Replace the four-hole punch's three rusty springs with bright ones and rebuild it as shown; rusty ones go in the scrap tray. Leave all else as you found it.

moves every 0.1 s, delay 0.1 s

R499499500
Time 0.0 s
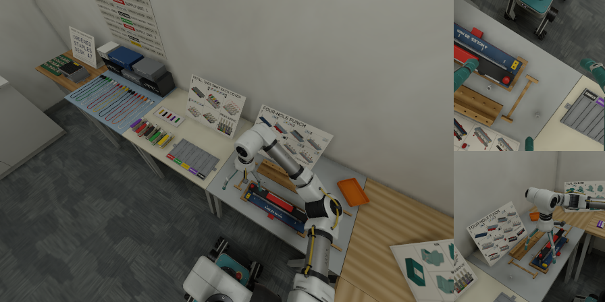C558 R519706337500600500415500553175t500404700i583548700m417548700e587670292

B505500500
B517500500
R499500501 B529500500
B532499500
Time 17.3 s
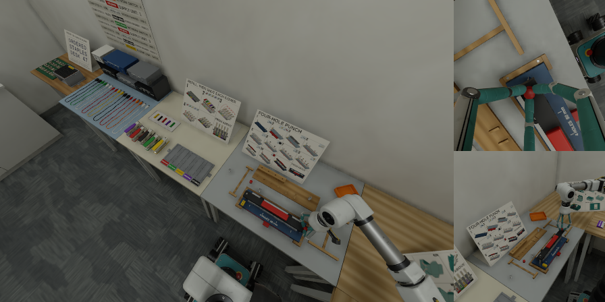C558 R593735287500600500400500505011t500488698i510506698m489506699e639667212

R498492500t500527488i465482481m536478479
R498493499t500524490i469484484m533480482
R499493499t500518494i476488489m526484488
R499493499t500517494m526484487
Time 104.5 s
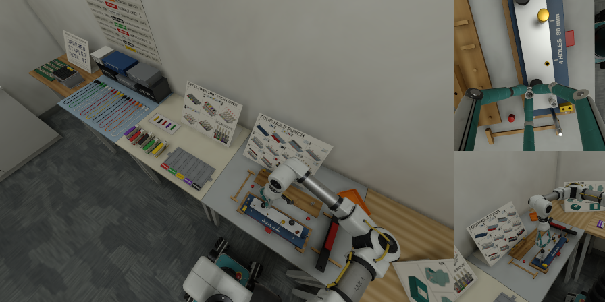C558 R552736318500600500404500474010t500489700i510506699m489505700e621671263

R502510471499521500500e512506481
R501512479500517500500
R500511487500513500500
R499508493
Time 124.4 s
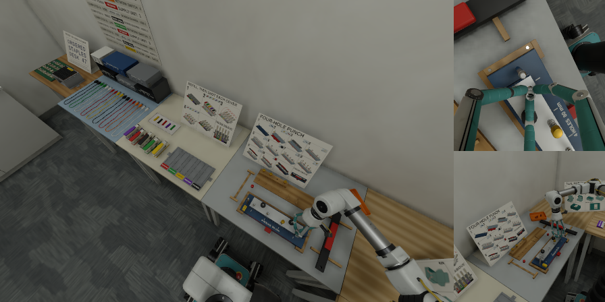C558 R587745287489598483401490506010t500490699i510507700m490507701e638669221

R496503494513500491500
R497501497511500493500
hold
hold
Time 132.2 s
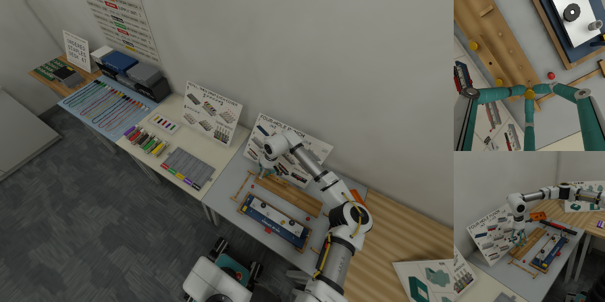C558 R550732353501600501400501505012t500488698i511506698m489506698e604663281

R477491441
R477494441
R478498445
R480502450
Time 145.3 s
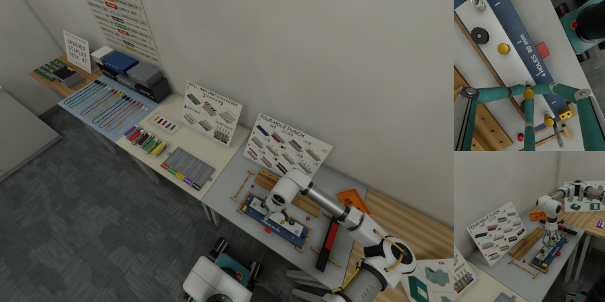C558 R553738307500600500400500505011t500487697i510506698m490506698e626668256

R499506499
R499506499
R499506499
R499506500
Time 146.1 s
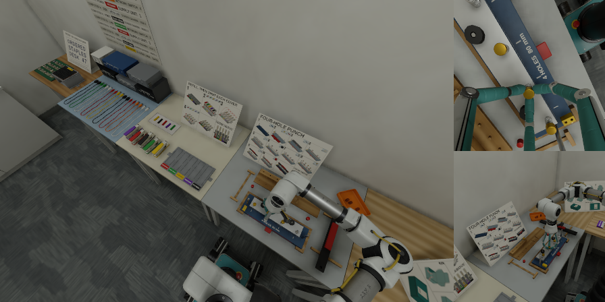C558 R553743307500600500400500505011t500487698i510506698m490506698e626670256

hold
Rt500512496i483489492m517489492
R498498499t500501500i498499500m502499500
Rt500499500i501500500m499500500
R499496500t500499500i501501500m499501500
R499490501t500499499i501501499m499501499
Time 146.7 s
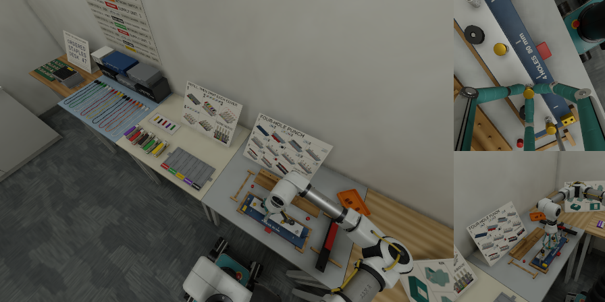C558 R553742307500600500400500505015t500485698i511507699m489507698e626670256

R501482504t500498500i502501500m498501500
R508474513t500494500i506503500m494503500
R516470525t500494501i506503501m494503501
R526475538t500496501
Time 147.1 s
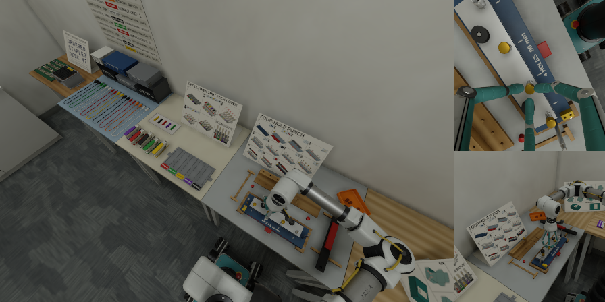C558 R554738308500600500400500505021t500482698i514508698m486508698e626668256

R532483548t500499501i502501501m498501501
R536495554
R538503556t500500501m499501501
R538510556
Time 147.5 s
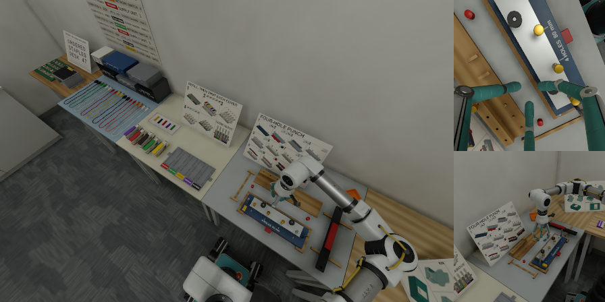C558 R564732323499600499400499505031t500478699i519511699m481511699e625664259

R537515555
R535519552
R532523547
R524523536
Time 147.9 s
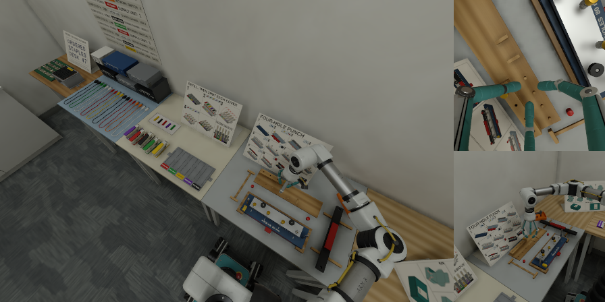C558 R577736342499600499400499505031t500478700i519511700m481511700e620666264

R516521523
R508513512
hold
hold
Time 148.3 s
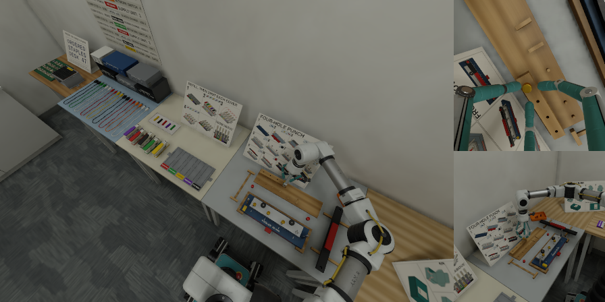C558 R584743351499600499400499505031t500478700i519511700m481511700e616668268

hold
hold
R499505500
R498510500
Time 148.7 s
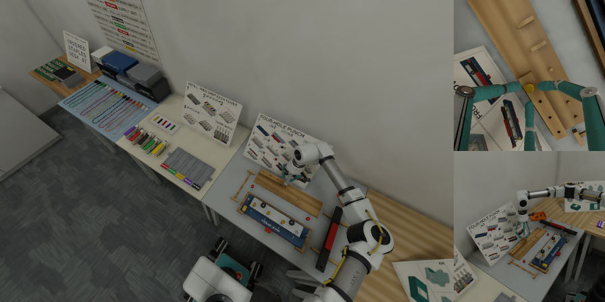C558 R584744352500600500400500505031t500478700i519511700m481511700e616669268

R498515500
R498515500
R499511500
hold
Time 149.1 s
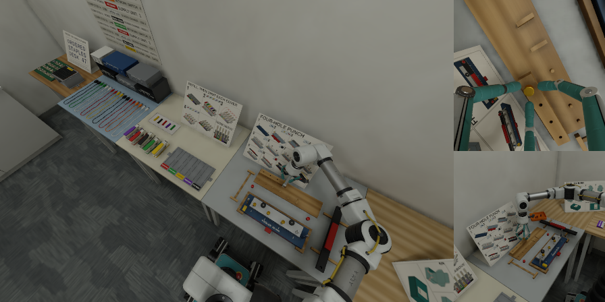C558 R584748352500600500400500505031t500478700i519511700m481511700e616671268

hold
hold
hold
Rt500506500i495497500m505497500
hold
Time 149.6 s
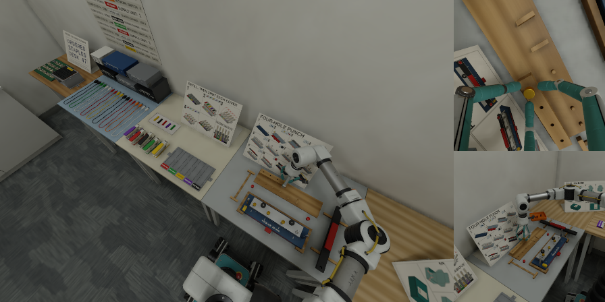C558 R584750352500600500400500505031t500478700i519511700m481511700e616672268

Rt500506500m505497500
Rt500502499i498499499m502498499
Rt500509497i490494496m510494496
Rt500501500i498499500m502499500
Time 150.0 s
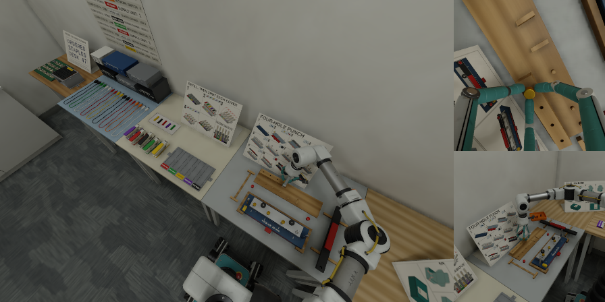C558 R584750352500600500400500505018t500485699i513508699m487508699e616672268

Rt500506499i493496498m508496498
Rt500515494i481489492m520488492
Rt500523490i471484486m529483486
Rt500518493i477487490m523487489
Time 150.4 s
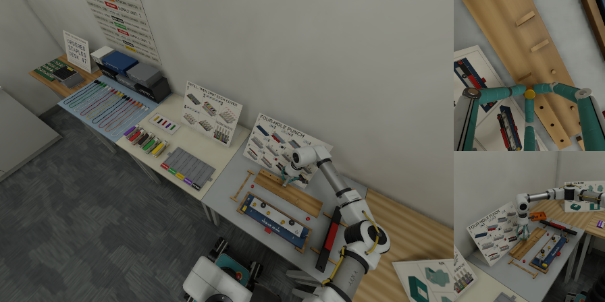C558 R584750352500600500400500505012t500488698i512507699m489507699e616672268

Rt500513495i480488491m520488491
Rt500512496i482488492m518489492
R499498499t500511496i483489492m517489492
R499496499i482489492m518489492
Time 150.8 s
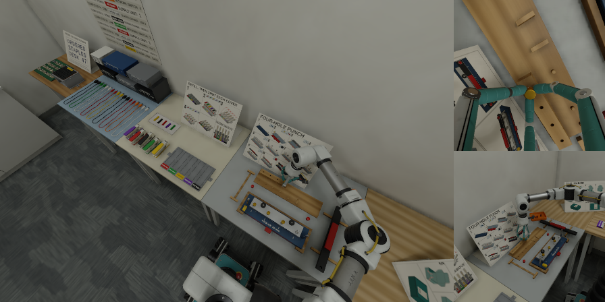C558 R584750352500600500400500505012t500489698i512507699m489507699e616672268

R499494499
R499491500t500513495i480489491m519489491
R498488500t500514495i479488491m520489491
R498487500
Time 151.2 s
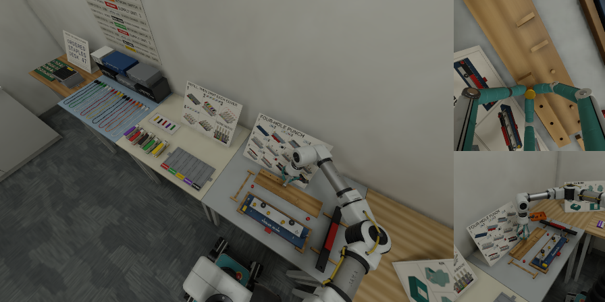C558 R584748352500600500400500505012t500488698i512507698m489506699e616671268

R498486499t500515494i478488490m521488490
R499486499
R499485498
R499480490t500516494i477487489m522487489e507488494
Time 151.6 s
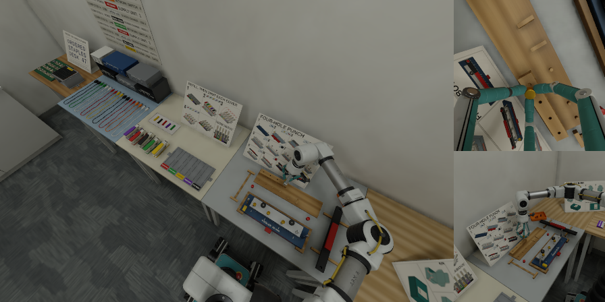C558 R584744352500600500400500506012t500489698i511507698m489506699e616669268

R499475478t500517494i475485488m524486488
R500473461t500518494i474485488m525486488
R501475446
R501479436
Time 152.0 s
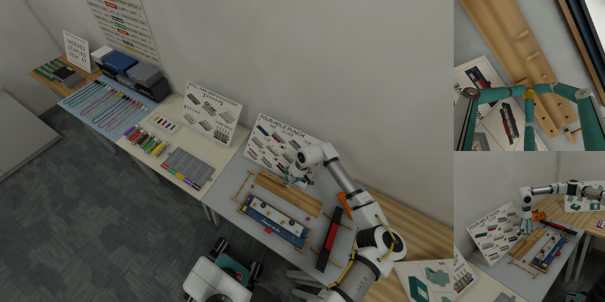C558 R585737346500600500400500505012t500489698i511506698m490506698e621665263

R501482431t500517494i476486489m523487489
R501485429t500516494i477487489
R501488428t500515495i478488490m521488490
R501491428
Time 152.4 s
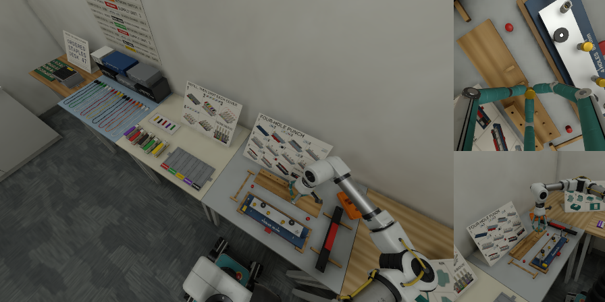C558 R585731321500600501400500505012t500488698i512506698m490506698e631663247

R501494428
R501498430t500514495
R500501435m520489491
R500506449
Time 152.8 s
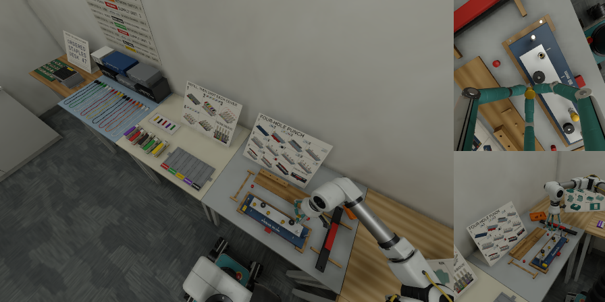C558 R586729300500600501400500506012t500488698i511506698m489506698e638662228

R499509464
R499508480
hold
hold
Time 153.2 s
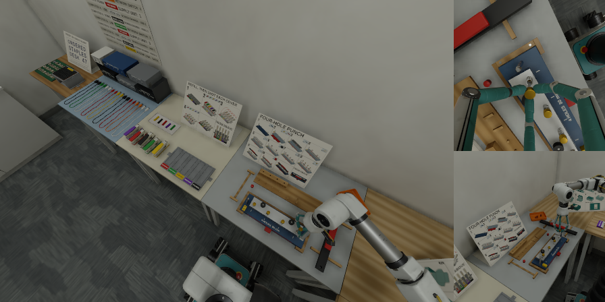C558 R586732286500600501400500505012t500488698i511506698m489506698e639663215

R498499500
hold
hold
R499500500
R499502499
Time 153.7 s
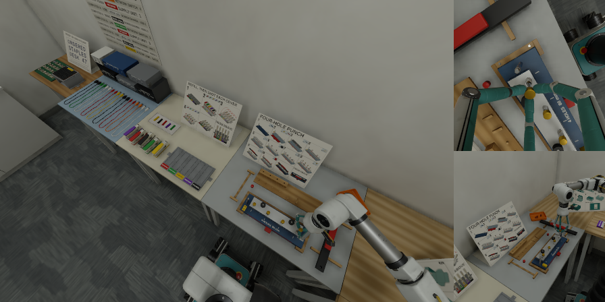C558 R586732286500600500400500505012t500488698i511506698m489506698e639664215

R499505499e500499496
R498506499
R498506500
R498506500
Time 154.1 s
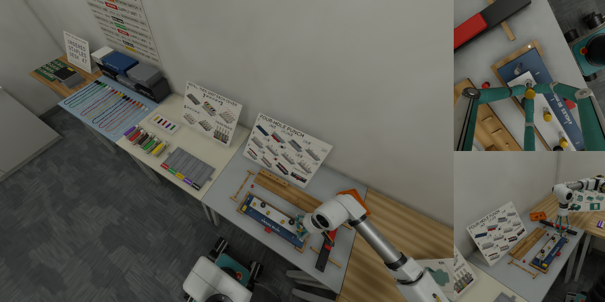C558 R586734285500600500400500505012t500488698i511506698m489506698e639663215

R499506500
R499506500
R499506500
R498506500
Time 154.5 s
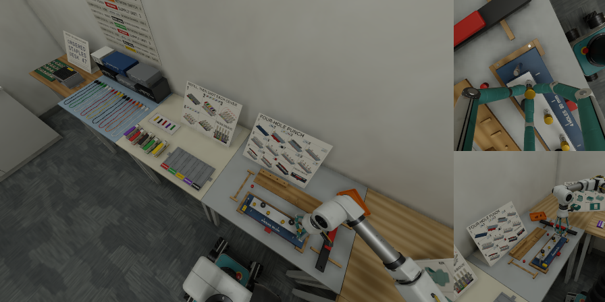C558 R586736285500600500400500505012t500488698i511506698m489506698e639664215

R498506500
R499506500
R499506500
R499506499
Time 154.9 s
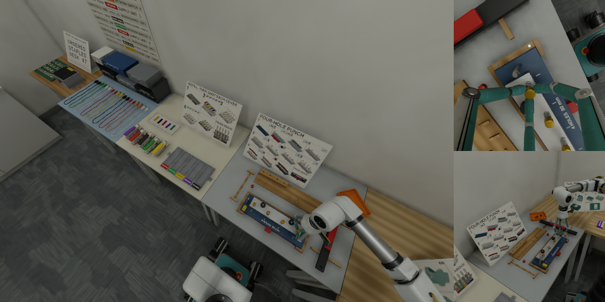C558 R586738285500600500400500505012t500488698i511506698m489506698e639665215

R499506499
R499506499
R499506500
R499505500
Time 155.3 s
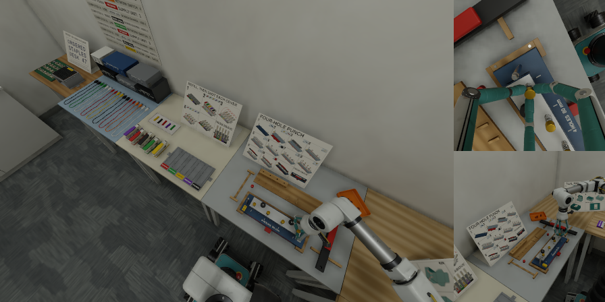C558 R586741285500600500400500505012t500488698i511506698m489506698e639666214

hold
hold
hold
Rt500510497i483491493m516492493
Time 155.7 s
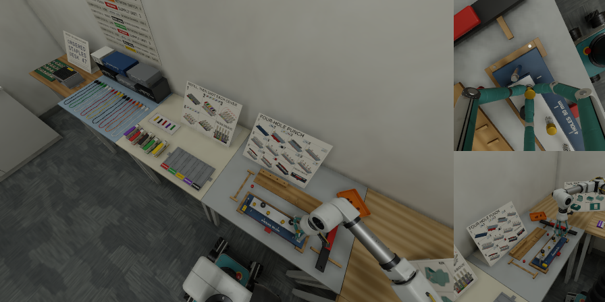C558 R586742285500600500400500505012t500488698i511506698m489506698e639667215

R499498500t500503499i494497498m506497498
Rt500499500i501500500m499500500
R499496500t500499500i501501500m499500500
R499492500t500499500i501501500m499501500
R499487499t500498500i502501500m498501500
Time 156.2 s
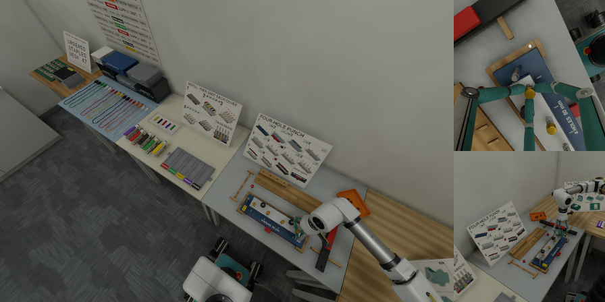C558 R586742285500600500400500505016t500486698i513508699m488507699e639667214

R498484499t500494500i505503500m494503500
R498483499t500494500m494503500
R498487500t500495501
Rt500497501i502501501
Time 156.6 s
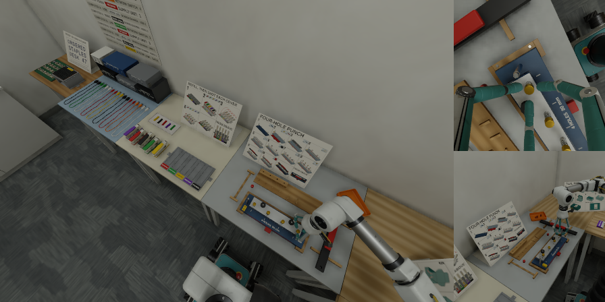C558 R586737285500600500400500505028t500480699i518510699m482510699e639665214

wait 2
Rm499501501
hold
R502497499500501500500t500494500i505503500m495503501
R507493499500503500500t500489500i509506500m491505500
